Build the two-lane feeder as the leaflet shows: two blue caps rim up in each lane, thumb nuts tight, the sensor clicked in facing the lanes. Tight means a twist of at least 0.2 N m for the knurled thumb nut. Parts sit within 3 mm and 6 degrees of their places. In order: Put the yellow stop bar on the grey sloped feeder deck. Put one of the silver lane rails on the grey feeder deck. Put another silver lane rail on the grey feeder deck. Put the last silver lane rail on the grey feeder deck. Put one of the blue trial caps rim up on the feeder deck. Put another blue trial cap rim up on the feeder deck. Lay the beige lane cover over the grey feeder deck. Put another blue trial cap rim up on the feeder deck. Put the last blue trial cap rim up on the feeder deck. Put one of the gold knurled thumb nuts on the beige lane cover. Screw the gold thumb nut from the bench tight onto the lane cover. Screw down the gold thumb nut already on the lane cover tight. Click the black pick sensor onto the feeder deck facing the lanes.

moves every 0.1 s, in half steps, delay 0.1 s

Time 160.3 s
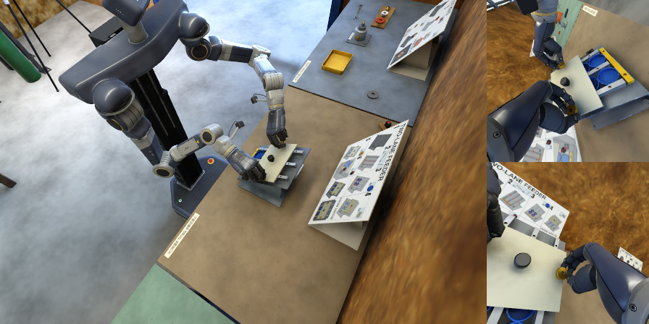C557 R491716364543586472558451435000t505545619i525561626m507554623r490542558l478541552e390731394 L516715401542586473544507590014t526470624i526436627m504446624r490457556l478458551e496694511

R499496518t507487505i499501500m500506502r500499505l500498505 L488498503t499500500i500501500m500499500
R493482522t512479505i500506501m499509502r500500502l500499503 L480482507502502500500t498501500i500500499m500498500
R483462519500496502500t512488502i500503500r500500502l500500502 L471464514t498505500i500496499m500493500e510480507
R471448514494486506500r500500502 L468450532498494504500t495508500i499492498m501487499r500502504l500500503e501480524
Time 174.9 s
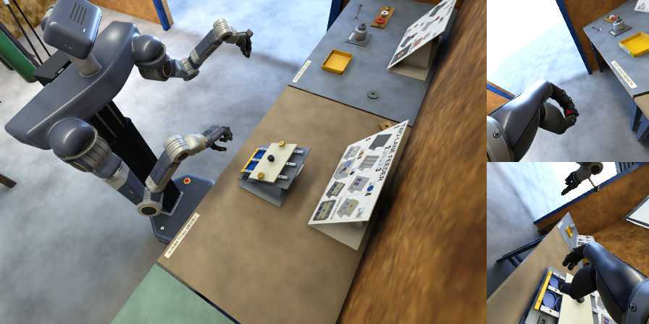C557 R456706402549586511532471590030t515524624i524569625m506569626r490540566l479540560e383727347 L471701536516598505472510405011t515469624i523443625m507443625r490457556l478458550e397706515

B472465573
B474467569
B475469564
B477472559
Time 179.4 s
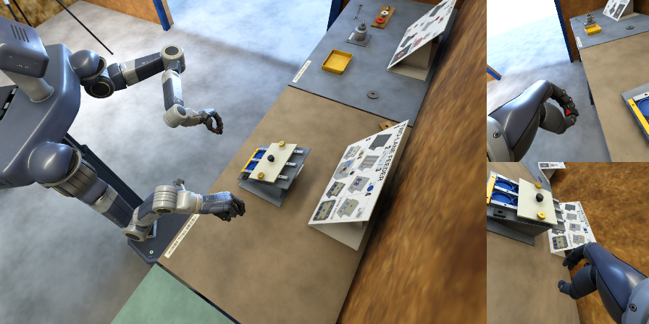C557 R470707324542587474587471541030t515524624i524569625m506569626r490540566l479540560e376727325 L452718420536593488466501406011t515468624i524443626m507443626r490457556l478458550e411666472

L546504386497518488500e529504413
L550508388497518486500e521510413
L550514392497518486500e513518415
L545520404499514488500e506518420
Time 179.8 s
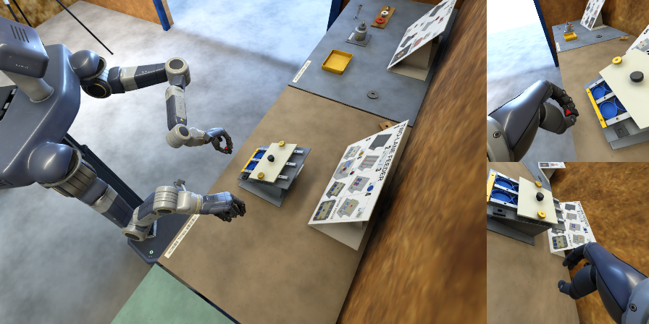C557 R469707324542587473586471541030t515524624i524569625m506569626r490540566l479540560e376727325 L463720394542589481454503411011t515468624i524443626m507443626r490457556l478458550e416668452

L540526426498510492500e502516432
L535530450498506494500e499514446
R498498502 L525530475
L514524493
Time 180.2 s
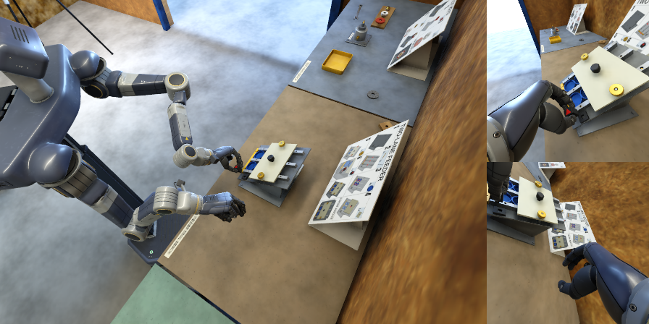C557 R469707324542587473586471541030t515524624i524569625m506569626r490540566l479540560e376727325 L470725379545587478449505414011t515468624i524443626m507443626r490457556l478458550e416670441

hold
hold
L498498504
hold
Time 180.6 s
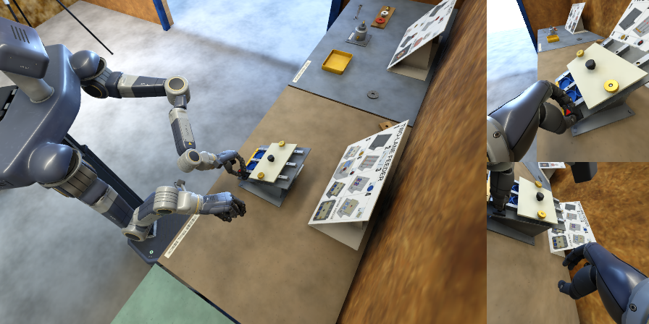C557 R469707324542587473586471541030t515524624i524569625m506569626r490540566l479540560e376727325 L472728378545586478449505414011t515468624i524443626m507443626r490457556l478458550e416672440

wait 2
R498498504 L498500504
L498500506t502480493m498511495
R498496504
hold
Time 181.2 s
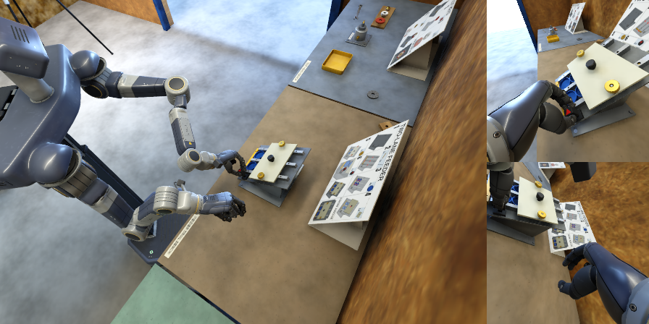C557 R469707324542587473586471541030t515524624i524569625m506569626r490540566l479540560e376727325 L473728379545586478449505414011t515468624i524443626m506443626r490457556l478458550e416672440

hold
Lm500509496
hold
hold
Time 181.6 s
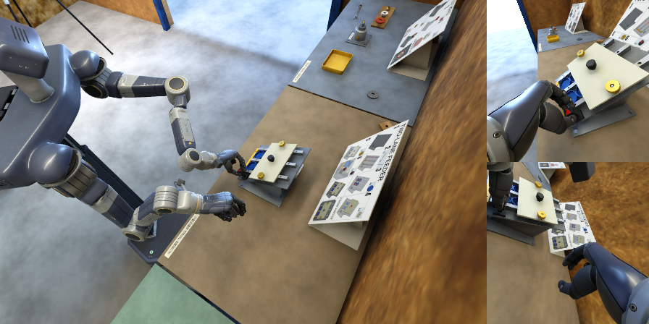C557 R470707324542587473586471541030t515524624i524569625m506569626r490540566l479540560e376727325 L473728379545586478449505414011t515468624i524443626m506443626r490457556l478458550e416672440

L498500500502502500500
L498502498504504500500
L500504498
L502506500
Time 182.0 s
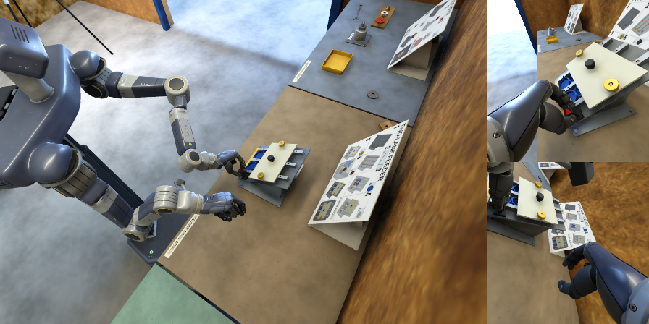C557 R470707324542587473586471541030t515524624i524569625m506569626r490540566l479540560e376727325 L473729378545587479447506415011t515468624i524443626m506443626r490457556l478458550e416672439

L502508500
L500508500
L500504500
hold
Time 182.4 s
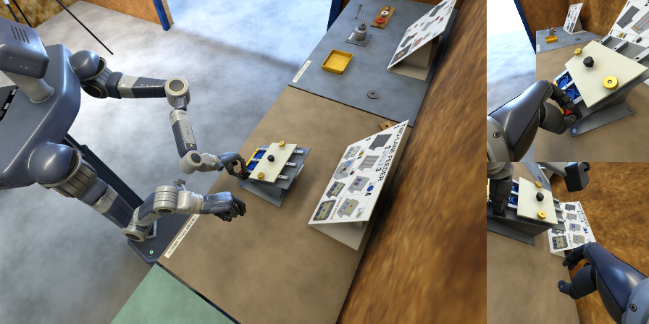C557 R470707324542587473586471541030t515524624i524569625m506569626r490540566l479540560e376727325 L474730378545587479447506415011t515468624i524443626m506443626r490457556l478458550e415673439

hold
L500506500
L502510498
L504514498
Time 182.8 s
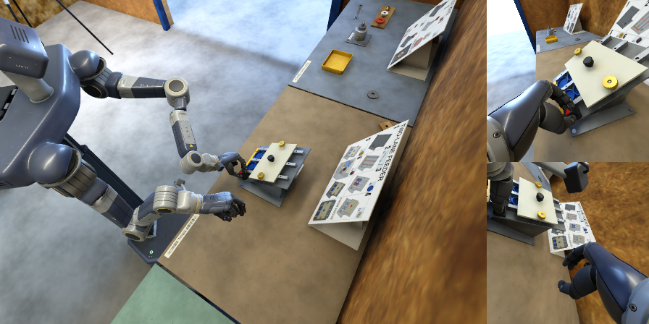C557 R469707324542587473586471541030t515524624i524569625m506569626r490540566l479540560e376727325 L474731378545587479447507415010t515468624i524443626m506443626r490457556l478458550e415673438

L506516496
L506518496
L506520496
Li498510496m500511495
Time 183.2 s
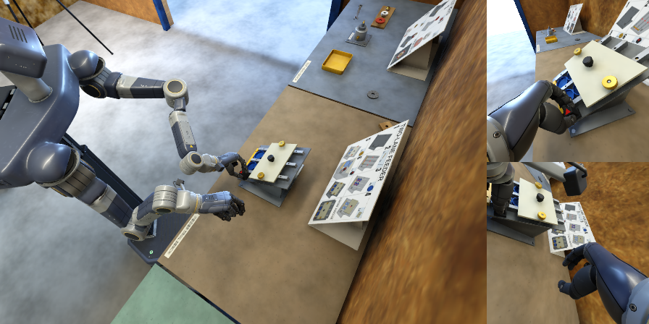C557 R469707324542586473586471541030t515524624i524569625m506569626r490540566l479540560e376727325 L474731378545586479447507415010t515468624i524443625m506443625r490457556l478458550e415674438

hold
L502512498
L500504500
L498500502
L496496502
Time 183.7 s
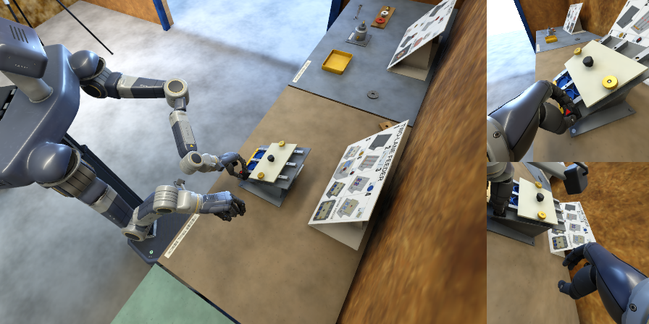C557 R470707324542587473586471541030t515524624i524569625m506569626r490540566l479540560e376727325 L474731378545587479447506415010t516469624i524443625m507443625r490457556l478458550e415674438

hold
hold
L496496502t501485495i498508497m498508496
L496496502t500495499i499503499m499503499
L496494502t500501500i500499500m500499500
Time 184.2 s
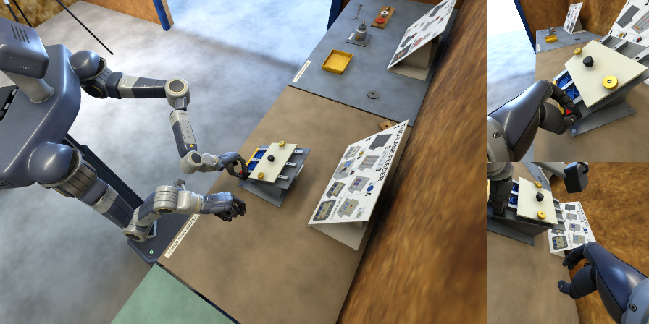C557 R470707324542587473586471541030t515524624i524569625m506569626r490540566l479540560e376727325 L474731378545587479447506415011t516469624i524442625m506443626r490457556l478458550e415674439

L494492504
L486476507t500502500i500499500m501499500e503484510
L477458515t500503500i500498500m501498500e505478524
L470442534t500508500i500490500m500489499r500501502l500501501e506472544
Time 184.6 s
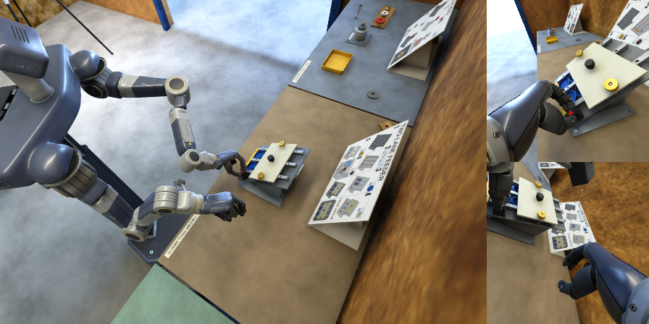C557 R470707324542587473586471541030t515524624i524569625m506569626r490540566l479540560e376727325 L471726379545587479447506415016t515471624i524440626m508441626r490457556l478458550e416671441

L467434556t500511500i500485500m499484499r500503503l500501503e505466564
L470428577t500507500m499487499r500502506l501502506e500464580
L471430587m499494500r500501504l500500504e491468592
L476440579r500500503l500501502e488470577
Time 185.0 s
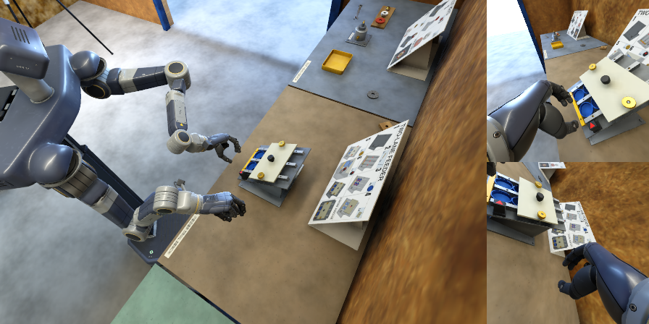C557 R470707324542587473586471541030t515524624i524569625m506569626r490540566l479540560e376727324 L466713392545587478447506415039t515480624i524426626m507426625r490460561l479460555e416665453

Re498498502 L481450563i499500500r500500502l500500502
L486466543r500500502
L491478526r500500502
L493492514r500500502l500500502
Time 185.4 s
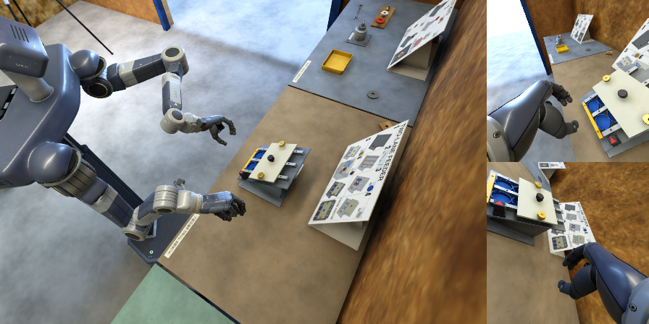C557 R469707324542587473586471541030t515524624i524569625m506569626r490540566l479540560e376727325 L462703404545587478447506415040t515481624i523426626m506425625r490460564l478460557e414659468

Lr500500502
Lr500500502
Ll501500501
hold
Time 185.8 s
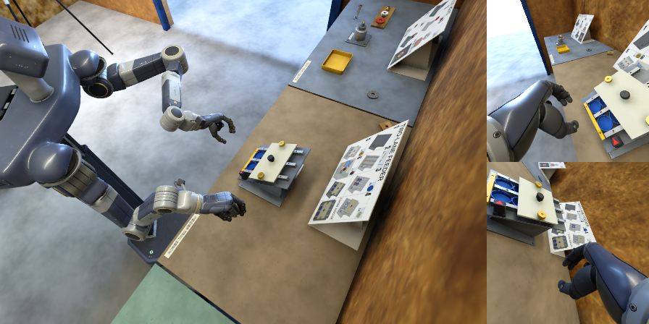C557 R470707324542587473586471541030t515524624i524569625m506569626r490540566l479540560e376727325 L462703405545587479447506415040t515481624i523426626m506425625r490460566l478461559e413659469

hold
L498498500
hold
hold
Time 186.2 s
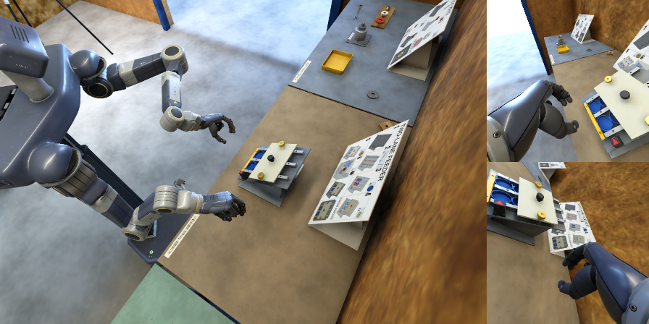C557 R469707324542587473586471541030t515524624i524569625m506569626r490540566l479540560e376727325 L462703405545587479447506415040t515481624i523426626m506425625r490460566l479461559e413659468

hold
hold
hold
hold
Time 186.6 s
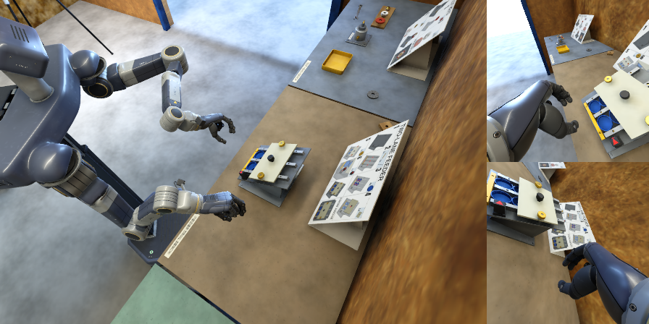C557 R470707324542587473586471541030t515524624i524569625m506569626r490540566l479540560e376727325 L462703405545587479447506415040t515481624i523426626m506425625r490460566l479461559e413659468

done
